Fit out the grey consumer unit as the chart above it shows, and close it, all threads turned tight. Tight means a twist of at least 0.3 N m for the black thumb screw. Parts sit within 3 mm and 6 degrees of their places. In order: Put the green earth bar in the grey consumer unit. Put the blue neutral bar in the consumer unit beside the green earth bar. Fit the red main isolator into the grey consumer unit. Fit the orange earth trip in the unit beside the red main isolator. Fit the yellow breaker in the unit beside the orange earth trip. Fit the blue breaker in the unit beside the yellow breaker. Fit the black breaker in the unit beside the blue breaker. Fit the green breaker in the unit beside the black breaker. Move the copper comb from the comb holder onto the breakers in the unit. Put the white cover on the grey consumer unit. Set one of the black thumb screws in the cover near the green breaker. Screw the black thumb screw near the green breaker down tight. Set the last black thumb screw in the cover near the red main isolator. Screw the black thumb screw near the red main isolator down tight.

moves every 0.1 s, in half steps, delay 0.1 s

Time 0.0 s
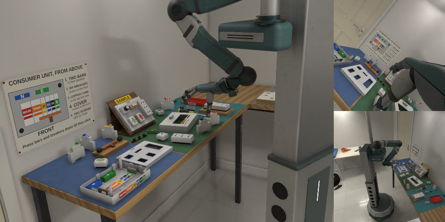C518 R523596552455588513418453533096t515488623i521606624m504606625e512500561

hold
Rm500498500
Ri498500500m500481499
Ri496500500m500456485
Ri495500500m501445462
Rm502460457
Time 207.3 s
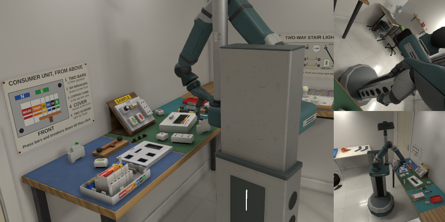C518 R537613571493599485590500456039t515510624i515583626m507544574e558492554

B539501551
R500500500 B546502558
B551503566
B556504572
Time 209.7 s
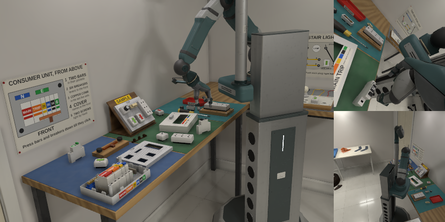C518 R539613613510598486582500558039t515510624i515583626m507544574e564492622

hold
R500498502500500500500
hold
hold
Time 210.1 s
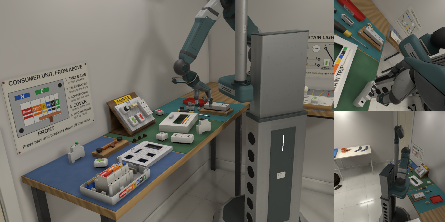C518 R539613613510598486582500558039t515510624i515583626m507544574e564492622

hold
hold
R497512496 B500500500
R493524493500498500500
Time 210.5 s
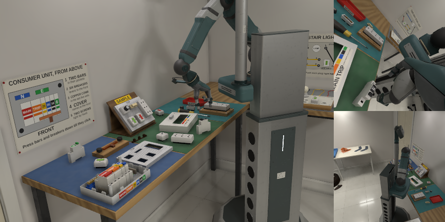C518 R539613613510598486582500558039t515510624i515583626m507544574e563492622

R491534491
R491538491500496498500
R493532495
R498524498
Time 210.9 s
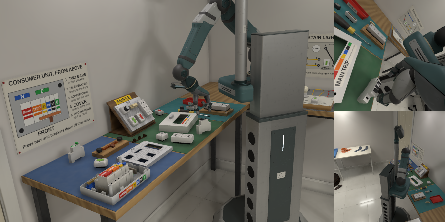C518 R537621611511598486580499560039t515510624i515583626m507544574e558498619

hold
hold
R500500500
hold
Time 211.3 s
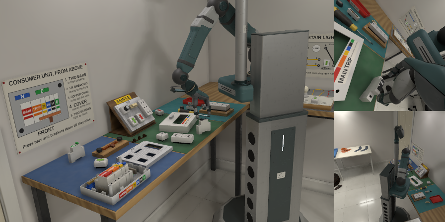C518 R537623611511598486580499560039t515510624i515583626m507544574e557498618

R500502500
R500508500
R500518500
R500526500
R500530502
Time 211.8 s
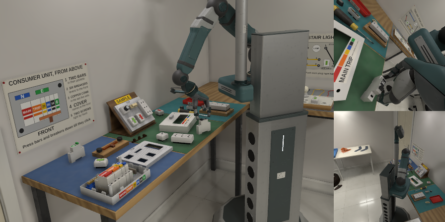C518 R537626611511598486580499560039t515510624i515583626m507544574e555501617

R500526502
R500518500t500505500i500495500
hold
hold
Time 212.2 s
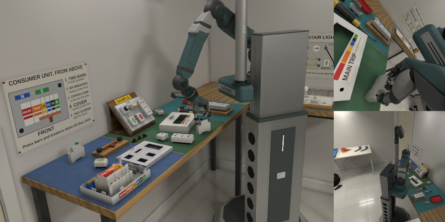C518 R537631611511598486580499560035t515512624i515581626m507544574e553503617

Rt500504500i500495500
Ri500495500
Rt500503500i500494500
Rt500504500i500494500
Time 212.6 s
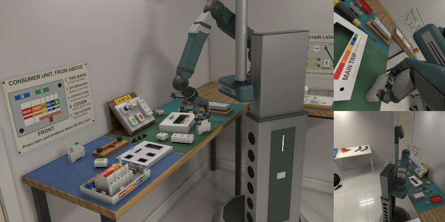C518 R537631611511598486580499560028t515516624i515575626m507544574e553503617

Rt501500500i500498500
Rt501512498i502487497m500500498
Rt502525494i504475492m500500497
Rt503534490i505467488m500500497
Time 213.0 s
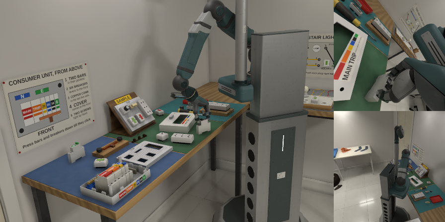C518 R537631611511598486580499560026t515517624i515572625m507544573e553503617

Ri504469489m500500497
Rt503534490i502468488m500500497
Ri499467488m500500497
Rt506534489i495468487m500500497
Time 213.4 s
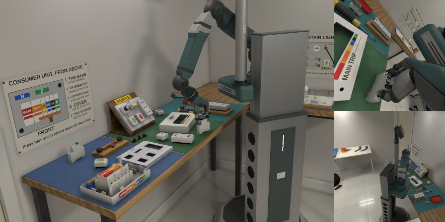C518 R537631611511598486580499560023t513519624i525571626m507544570e553503617

R498504500498500502500t508526494i487472489
Rt505508499i496492498m500500501
Rt502499500i506500500
Rt501498500i509502500
